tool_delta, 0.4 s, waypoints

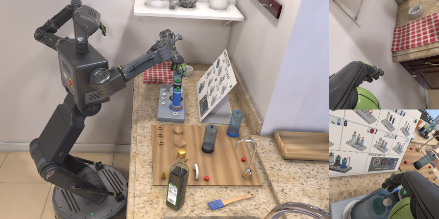R 135 865 1647, 0 100 0, 68 0 -74, 82, tips 15 -2 124, 24 95 126, 6 95 126, -10 41 63, -22 39 57. L -388 772 1909, 1 100 0, -83 0 -55, 96, tips 15 12 123, 21 -106 124, 4 -106 125, -13 -107 122, -28 -104 102. Base. Camera 1022, 4 57 82, 100 -7 0

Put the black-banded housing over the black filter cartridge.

R499503447500500495499t500500499i500500500m500500500r500500502l501500502 L500500500 B500500500
